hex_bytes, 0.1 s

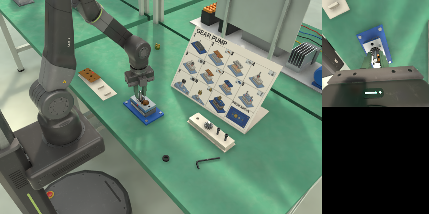R -79 799 899, 0 100 0, 91 0 41, 22. Base. Camera 879, 1 70 72, 100 -1 0

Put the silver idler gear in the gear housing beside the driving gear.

8037FF7D0800800800CBD800800800
